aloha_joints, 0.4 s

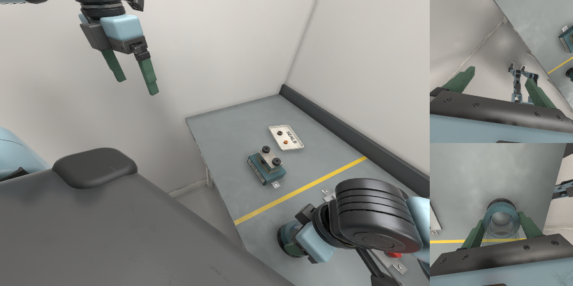R joints 118 34 -98 132 85 -84 -149, 346 -106 873, -1 0 -100, -92 39 1, 71. L joints 21 116 31 116 124 -98 37, 369 381 1128, 0 0 -100, 0 -100 0, 110. Torso joints 389. Base. Camera 187 42 1290, 56 35 -75, 53 -85 0
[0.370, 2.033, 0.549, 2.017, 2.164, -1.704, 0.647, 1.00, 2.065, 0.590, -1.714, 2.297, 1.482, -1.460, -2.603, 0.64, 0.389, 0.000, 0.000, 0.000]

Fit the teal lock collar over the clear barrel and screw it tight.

[0.367, 2.035, 0.550, 2.015, 2.164, -1.703, 0.646, 1.00, 2.036, 0.589, -1.736, 2.289, 1.439, -1.446, -2.605, 0.54, 0.389, 0.000, 0.000, 0.000]
